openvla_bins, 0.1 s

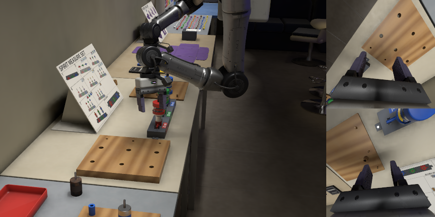R -50 -191 1976, 4 94 34, -35 33 -88, 47. L -38 -6 1459, 6 98 18, -91 13 -39, 67. Base. Camera 701, 2 -93 -36

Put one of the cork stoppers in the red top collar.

126 126 148 129 130 132 127 128 128 128 128 128 128 182 128 128 128
